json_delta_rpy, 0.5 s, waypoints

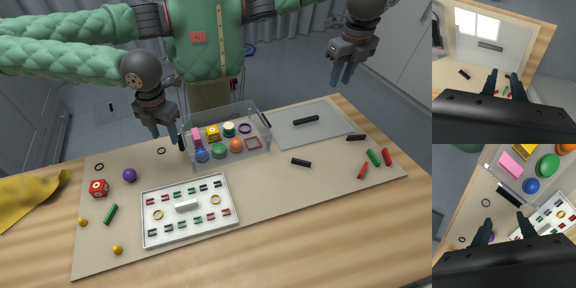R 636 -216 118, 0 0 -100, 58 82 0, 54. L 613 300 183, 0 -1 -100, -8 100 -1, 28. Camera 1120 -128 587, -66 7 -74, 19 98 -8

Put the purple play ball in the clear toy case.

{"right": {"position": {"x": 40.8, "y": -128.9, "z": -40.4}, "rotation": {"roll": -0.3, "pitch": -0.1, "yaw": 25.2}}, "left": {"position": {"x": 0.0, "y": -0.9, "z": 0.3}}}
